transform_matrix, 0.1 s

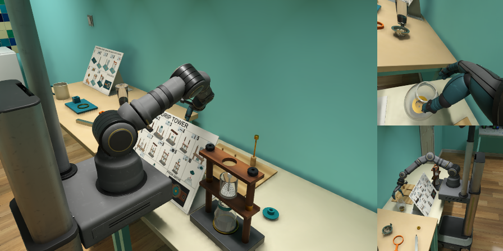R 548 268 163, -28 27 -92, 70 71 0, 70, tips 13 -2 105, 18 81 106, 4 80 105. Base. Camera -220 -625 708, 59 68 -44, 75 -66 -1
matrix: -0.656 0.700 -0.282 0.548 0.645 0.714 0.273 0.268 0.392 -0.003 -0.920 0.163; gripper: 0.070; thumb: 0.013 -0.002 0.105; index: 0.018 0.081 0.106; middle: 0.004 0.080 0.105
base: 0.000 0.000 0.000

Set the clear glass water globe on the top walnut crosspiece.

matrix: -0.655 0.701 -0.282 0.542 0.646 0.713 0.273 0.273 0.392 -0.003 -0.920 0.139; thumb: 0.012 -0.002 0.104; index: 0.017 0.080 0.106
